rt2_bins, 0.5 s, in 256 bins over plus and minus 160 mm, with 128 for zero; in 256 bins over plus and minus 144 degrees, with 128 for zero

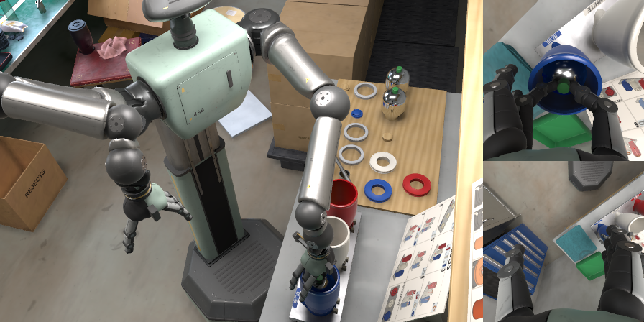R 383 -352 1368, -1 0 -100, 0 100 0, 126, tips 0 -75 145, 23 74 147, 0 74 147, -23 74 147. L 582 -33 989, 0 0 -100, 8 100 0, 15, tips 0 17 144, 23 -78 145, 0 -15 146, -23 -78 145. Base. Camera 1048 -481 2300, -56 32 -76, 62 78 -12

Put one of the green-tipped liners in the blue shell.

0 128 128 128 128 128 128 0 128 128 128 128 128 128 128 128 128 128 128 128 128 129 126 128 128 113 255 128 128 128 128 128 128 128 128 128 128 128 128 128 128 128
